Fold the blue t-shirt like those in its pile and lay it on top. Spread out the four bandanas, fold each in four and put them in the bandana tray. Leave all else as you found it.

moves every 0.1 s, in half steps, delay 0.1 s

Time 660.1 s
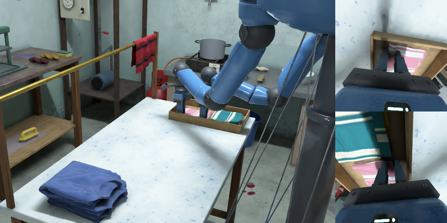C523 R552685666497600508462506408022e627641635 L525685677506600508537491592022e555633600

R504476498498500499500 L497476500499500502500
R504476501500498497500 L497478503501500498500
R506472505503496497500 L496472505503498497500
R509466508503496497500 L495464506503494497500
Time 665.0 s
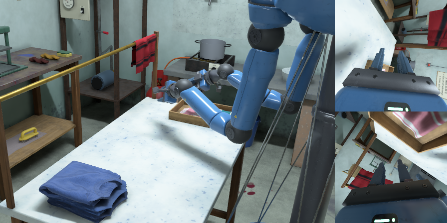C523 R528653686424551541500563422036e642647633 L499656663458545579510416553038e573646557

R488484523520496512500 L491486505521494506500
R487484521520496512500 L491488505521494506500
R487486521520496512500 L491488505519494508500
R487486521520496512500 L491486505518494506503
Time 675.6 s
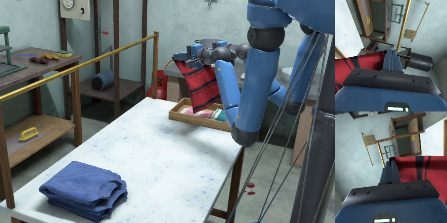C523 R544606682425521562517598487003e646647631 L514602643426521563485402515002e578647554

R508500491 L505500493499496496500
hold
hold
hold
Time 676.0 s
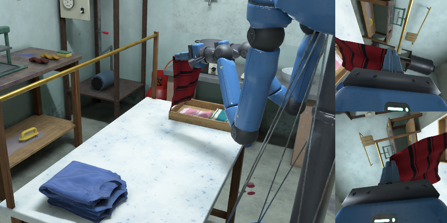C523 R546606680425524561519597485003e646647630 L515602642425524561481403515002e578647555

hold
hold
R497500500
hold
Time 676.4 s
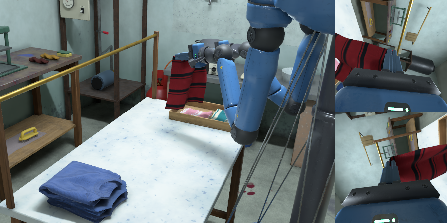C523 R546606680425524561519597485003e646647630 L515602642425524562482403515002e578647555

hold
hold
hold
hold
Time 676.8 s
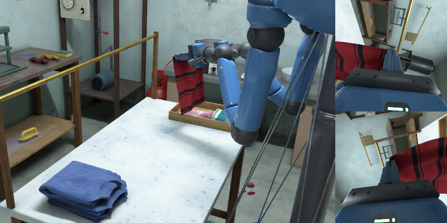C523 R545606680425524561519597485003e646647630 L515602642425524562482403515002e578647555

hold
hold
hold
hold
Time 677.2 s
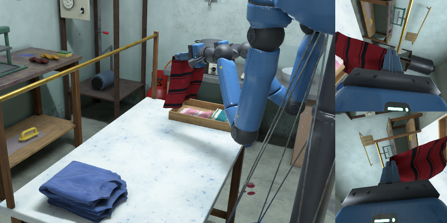C523 R545606680425524561519597485003e646647630 L515602642425524562482403515002e578647555

hold
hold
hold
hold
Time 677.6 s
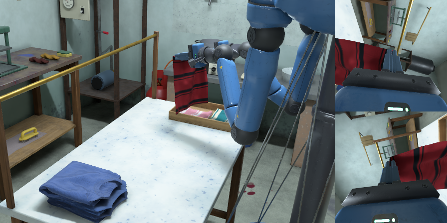C523 R545606680425524561519597485003e646647630 L515602642425524562482403515002e578647555

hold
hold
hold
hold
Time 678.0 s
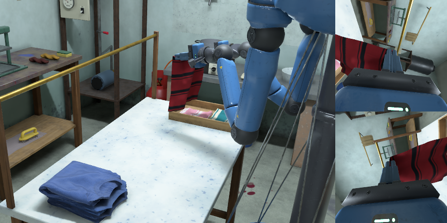C523 R545606680425524561519597485003e646647630 L515602642425524562482403515002e578647555

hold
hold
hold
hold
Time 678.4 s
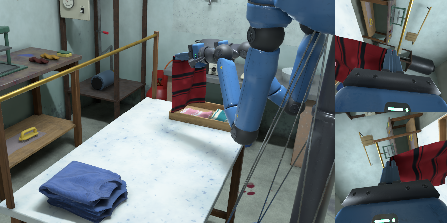C523 R545606680425524561519597485003e646647630 L515602642425524562482403515002e578647555

B500502507
B499507521
B498512537
B497517551
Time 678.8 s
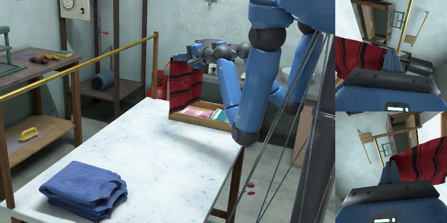C523 R540606675422524558519597485003e644647630 L511602636422524558481403515002e578647553

B497519559
B497520560
B497518556
B497515545
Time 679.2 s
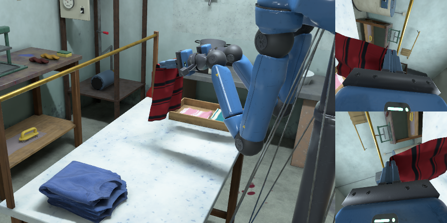C523 R519606649413524543522597490003e630647624 L497603605413524543478403511002e579647537

R504498505 B498509530
B499504514
hold
hold
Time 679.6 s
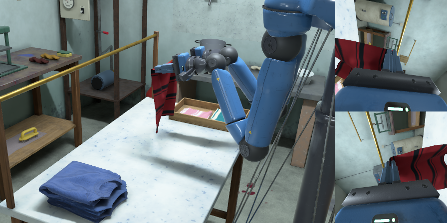C523 R513606637410524537522597491003e623647619 L494602591410524537478403509002e580647528

hold
hold
hold
hold
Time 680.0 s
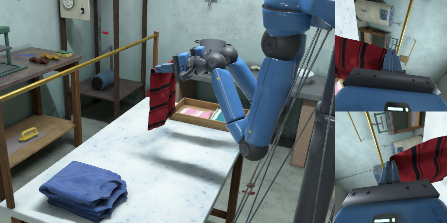C523 R513606637410524537522597491003e623647620 L494602592410524537478403509002e580647528

hold
hold
hold
hold
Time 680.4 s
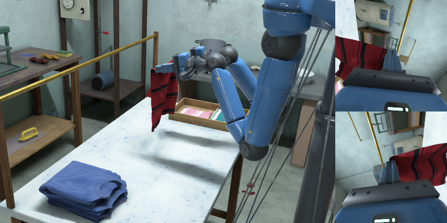C523 R513606637410524537522597491003e623647620 L494602592410524537478403509002e580647528

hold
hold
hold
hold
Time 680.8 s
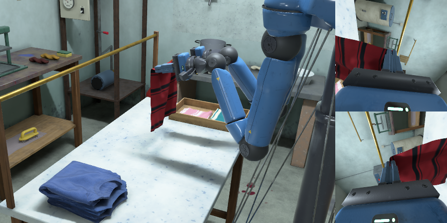C523 R513606637410524537522597491003e623647620 L494602592410524537478403509002e580647528

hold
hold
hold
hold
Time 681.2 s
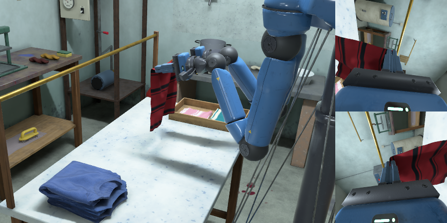C523 R513606637410524537522597491003e623647620 L494602592410524537478403509002e580647528

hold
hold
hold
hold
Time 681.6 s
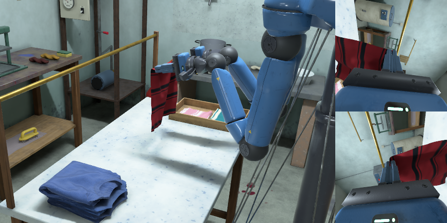C523 R513606637410524537522597491003e623647620 L494602592410524537478403509002e580647528

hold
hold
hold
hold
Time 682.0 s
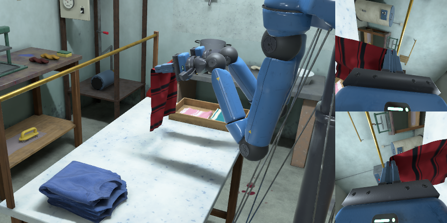C523 R513606637410524537522597491003e623647620 L494602592410524537478403509002e580647528

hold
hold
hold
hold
R493502503498500496500 L493502503498500496500
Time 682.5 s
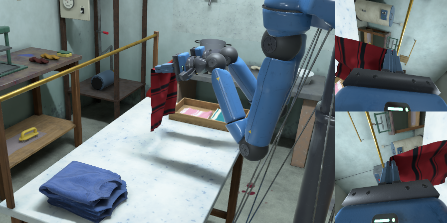C523 R513606637410524537522597491003e623647620 L494602592410524537478403509002e580647528

R484506509497500493500 L483504507497500493500
R473510513495500489500 L471508510495500489500
R466514516494500485500 L462512513495500487500
R457516522492500481500 L455514516493500483500
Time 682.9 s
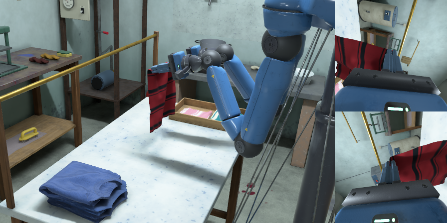C523 R508608639412531536529595488003e618647620 L490604594412530536472405512002e577646532

R453516523491500478500 L451516518492500480500
R452518524491502478500 L449516519492500480500
R453518523491502478500 L449516519492500480500
R459516521492500480500 L455514516492500481500
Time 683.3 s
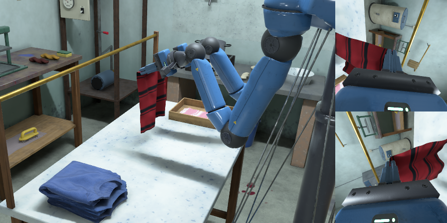C523 R498612645418547534543588482003e602644621 L478608598417545534458411518002e566643541

R465512519493500483500 L462512513494500485500
R473508513495500487500 L474508511495500489500
R484506509496500491500 L483506507497500493500
R494512502498500494500 L494512502498500494500
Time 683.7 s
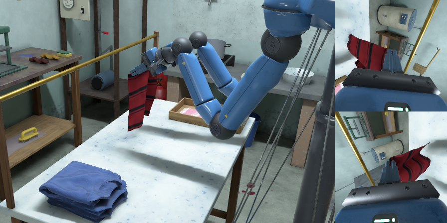C523 R490615649425558531554581478003e590639624 L471610601423555532449416521002e556638547

R504520498498500496500 L504518498500500494500
R513530495498500494500 L513528495497500493500
R520534492497500493500 L520534492497500493500
R533534486498500494500 L533534486498500494500
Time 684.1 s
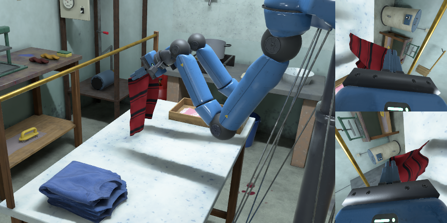C523 R492620648427562530557579476003e590639624 L472615600426559531445419523002e556638546

R543532483498500494500 L543532483498500494500
R550528479 L550530479498500494500
R552528479498500496500 L551528477
R550530479498500494500 L550530479498500496500
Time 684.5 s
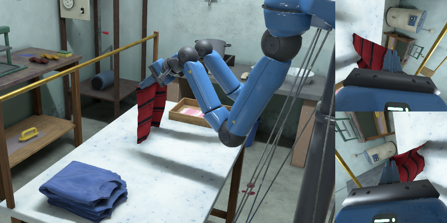C523 R501627644430565529560576475003e600643622 L482623596428562530442422524002e564642541

R546532481498500494500 L546534481498500494500
R543536483498500496500 L544538482498500494500
R541536483498500496500 L544540482498500494500
R541536483498500494500 L543540483
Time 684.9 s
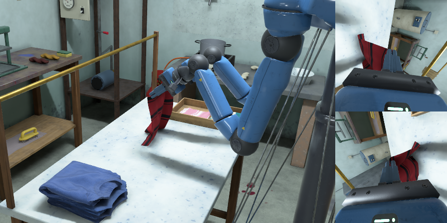C523 R511635640432568528562574474003e611646621 L492631592430565529440424525002e573645533

R539538484 L543540483498500496500
R539540484498500496500 L543540483498500494500
R539540484498500494500 L541542483498500494500
R537540485 L539544484497500493500
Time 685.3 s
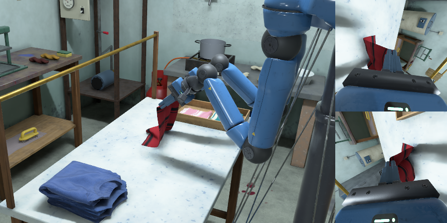C523 R521645636434571527565571473003e626647620 L503641588432568528437427526002e585647522

R535542486498500496500 L537544485497500493500
R535542486498500496500 L537546485498500494500
R535542486498500496500 L539546484498500494500
R537544485498500496500 L538546482498500494500
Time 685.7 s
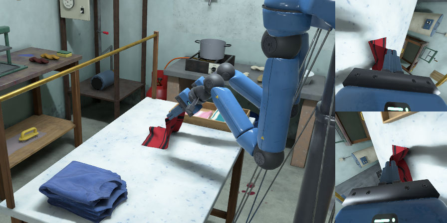C523 R528653633436572526567569472003e636647620 L510650585435571527434430527002e590647515

R537542485498500496500 L539546484497500493500
R536540487498500494500 L539544484497500493500
R535542486497500493500 L539544484497500493500
R535542486497500493500 L539544484496500491500
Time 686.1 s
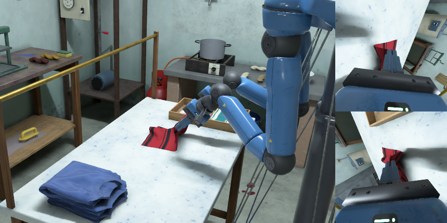C523 R536662630439575525569566471003e646645621 L519660581438575525431434528002e596646506

R535540486497500493500 L539544484496500491500
R537540485496500491500 L539544484496500491500
R537540485495500489500 L539542484495500489500
R537538485495500489500 L541542483495500489500
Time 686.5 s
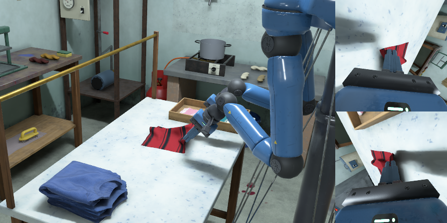C523 R544672626444579523573561470003e654643624 L527670578444579523427439530002e599644498

R539536484495500489500 L543540483495500489500
R539534484495500487500 L543540483495502487500
R541534483495500487500 L544540482494502485500
R543530483495500487500 L546536481496500484500
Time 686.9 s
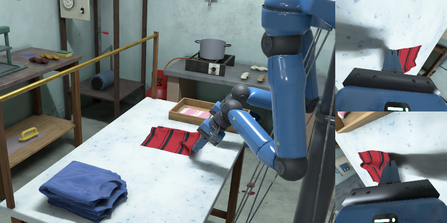C523 R553680623451585520578553467003e659642626 L537679574451585520422447533002e601642492

R544526482494500485500 L546530481494500485500
R543522483494500485500 L544524482495500487500
R539518484495500487500 L538518482495500489500
R530512488496500491500 L531512487496500491500
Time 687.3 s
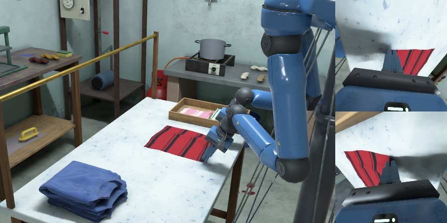C523 R563686619460590517583543465003e663640629 L547686569460590517417457535002e600640487

R520506492498500494500 L522506491497500493500
R511502495498500496500 L511502495
R504500498 L504500498499500498500
R500500500 L500500500
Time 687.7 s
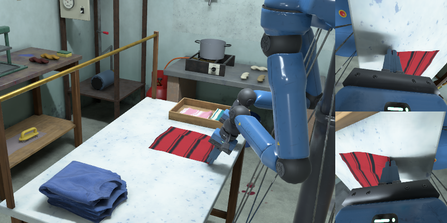C523 R567687617464592515585539465003e664639631 L551687568464592515415461535002e599639484

hold
R500500500500500500512 L500500500500500500512
R500500500499500498500 L500500500499500498500
R500500500498500496521 L500500500498500496522
R502498499498500494500 L502498499498500494500
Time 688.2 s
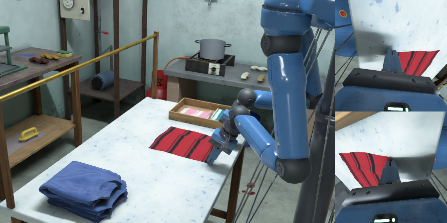C523 R567687617464592515585539465003e664639630 L551687568464592515415461535007e600639484

R507498497496500491524 L506498498497500493505
R513498495495500489500 L509498496495500489500
R517498493495500489500 L515498494495500487500
R522500491495500487500 L519500492494500485500
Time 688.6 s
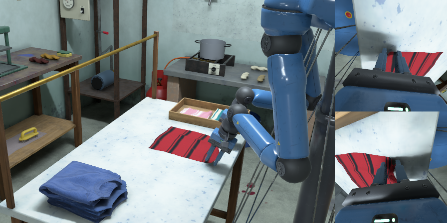C523 R569687616471595512588531463027e663640629 L553687567471595512412469536026e600640487

R528500489493500483500 L522500491494500485500
R530498488494500485500 L524498490494500485500
R530498488495500487500 L524498490495500487500
R530496488495500489500 L520496492495500489500
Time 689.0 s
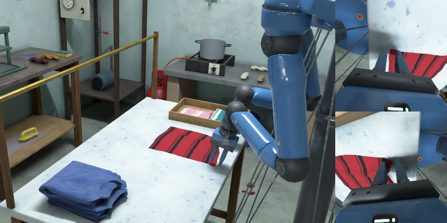C523 R574686614480598508590521462027e662640629 L557686565481598508410479537026e601641488

R526494489496500491500 L515494494496500491500
R515496494
hold
R500500500 L500500500
